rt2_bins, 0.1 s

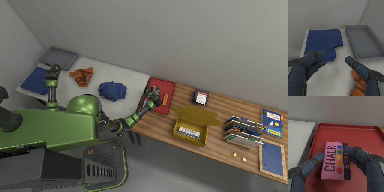R 488 -639 44, 71 -41 -57, -41 -90 14, 45, tips 0 -33 145, 12 24 145, -12 34 147. L 722 219 237, 53 63 -58, 77 -64 0, 40, tips 0 29 145, 12 -28 147, -12 -28 147. Base. Camera -215 -432 1228, 48 -8 -87, -17 -98 -1

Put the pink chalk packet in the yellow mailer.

0 111 129 133 128 128 120 194 128 128 128 128 128 128 128 128 128 128 128 128 128 128 128 174 128 128 128 128 128 128 128 128 128 128 128 128
